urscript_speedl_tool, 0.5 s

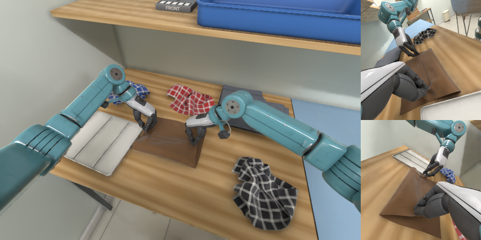R 49 501 334, -6 98 -18, -86 4 51, 0, tips 14 42 125, 20 49 125, 5 50 126. L -134 499 394, -6 98 -18, -99 -5 10, 0, tips 13 -42 123, 23 -48 125, 4 -50 125. Base. Head 9 49. Camera 1323, 0 75 66, 100 0 0

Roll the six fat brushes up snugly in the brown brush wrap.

speedl(in_tool([0.000, 0.000, 0.000, 0.00, 0.00, 0.00]), a=5) # right
rq_move(255) # right
set_thumb([0.000, 0.000, 0.000]) # right
set_index([0.000, 0.000, 0.000]) # right
set_middle([0.000, 0.000, 0.000]) # right
speedl(in_tool([0.000, 0.000, 0.000, 0.00, 0.00, 0.00]), a=5) # left
rq_move(255) # left
set_thumb([0.000, 0.000, 0.000]) # left
set_index([0.000, 0.000, 0.000]) # left
set_middle([0.000, 0.000, 0.000]) # left
set_base([0.000, 0.000, 0.000])
set_head([0.00, 0.00])
